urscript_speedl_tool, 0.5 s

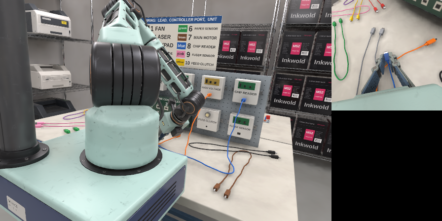R -21 343 845, -43 72 55, 80 1 60, 15. Base. Camera 369, 2 24 97, 100 -7 0

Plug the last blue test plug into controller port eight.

speedl(in_tool([0.106, 0.013, -0.060, -0.29, 0.01, 0.28]), a=5)
rq_move(255)
set_base([0.000, 0.000, 0.000])
